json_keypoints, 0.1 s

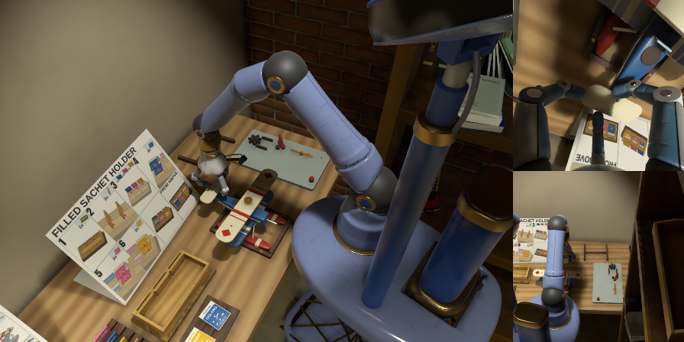R 515 110 97, 0 0 -100, -21 98 0, 44, tips 0 -29 132, 27 14 132, -27 15 132. Base. Camera -171 614 1075, 48 -48 -74, -74 -67 -5
{"arm": {"points": [515.7, 110.5, 217.2, 522.1, 78.9, 97.2, 508.6, 141.8, 97.1], "thumb": [0.0, -29.3, 131.8], "index": [26.9, 14.1, 132.3], "middle": [-27.1, 14.6, 132.5]}, "base": [0.0, 0.0, 0.000]}

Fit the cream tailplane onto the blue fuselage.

{"arm": {"points": [515.8, 110.5, 209.9, 520.7, 86.0, 89.9, 510.2, 134.8, 89.9], "thumb": [0.0, -28.6, 132.0], "index": [21.8, 12.4, 130.4], "middle": [-22.1, 13.0, 130.5]}, "base": [-0.2, 0.0, 0.000]}
